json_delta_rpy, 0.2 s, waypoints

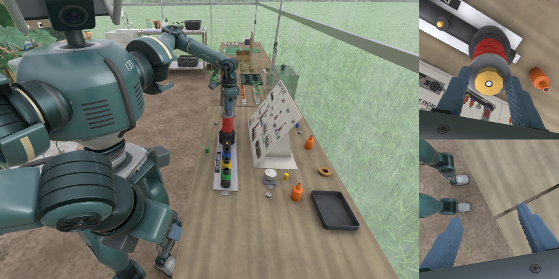R 381 -173 303, -6 43 -90, 99 16 1, 66. L 195 521 187, 0 -1 -100, -67 75 -1, 43. Base. Camera 579 -326 648, -41 72 -56, 87 49 -1

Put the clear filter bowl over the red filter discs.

{"right": {"position": {"x": 0.0, "y": -0.3, "z": 0.2}, "rotation": {"roll": 0.0, "pitch": -0.1, "yaw": -0.1}}, "left": {"position": {"x": 0.1, "y": -0.1, "z": 0.0}, "rotation": {"roll": 0.0, "pitch": 0.0, "yaw": 0.1}, "grip": 0.41}, "base": {"forward": -0.1, "left": 0.1, "turn_left": 0.0}}
